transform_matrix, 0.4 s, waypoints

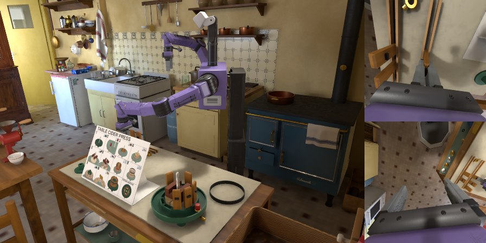R 371 -206 486, 0 0 -100, 0 100 0, 94. L 594 243 112, 0 0 -100, 50 86 0, 11. Base. Camera -3 1705 794, 14 -93 -35, -99 -14 -4
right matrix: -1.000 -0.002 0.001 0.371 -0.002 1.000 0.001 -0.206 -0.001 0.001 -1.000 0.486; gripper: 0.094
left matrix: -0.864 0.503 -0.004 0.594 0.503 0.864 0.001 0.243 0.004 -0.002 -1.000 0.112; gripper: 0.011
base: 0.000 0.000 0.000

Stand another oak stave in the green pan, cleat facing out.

right matrix: -1.000 -0.002 0.001 0.370 -0.002 1.000 0.001 -0.206 -0.001 0.001 -1.000 0.486
left matrix: -0.934 0.358 0.000 0.565 0.358 0.934 0.002 0.285 0.000 0.002 -1.000 0.198; gripper: 0.000
